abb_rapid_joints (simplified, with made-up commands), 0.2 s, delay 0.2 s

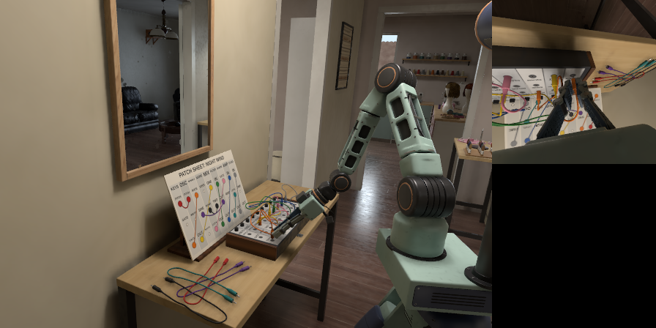R joints 82 34 30 141 -55 -26 -5, 397 -238 888, 70 1 -72, -3 100 -2, 11. Torso joints 361. Base. Camera 430 883 1450, 8 -96 -28, -100 -9 3
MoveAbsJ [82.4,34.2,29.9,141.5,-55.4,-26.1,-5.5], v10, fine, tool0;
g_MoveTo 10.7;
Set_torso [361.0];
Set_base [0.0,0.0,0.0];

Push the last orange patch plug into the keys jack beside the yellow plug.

MoveAbsJ [81.4,34.9,28.8,141.2,-54.2,-26.2,-6.9], v30, fine, tool0;
g_MoveTo 5.1;
Set_base [0.1,0.1,0.0];
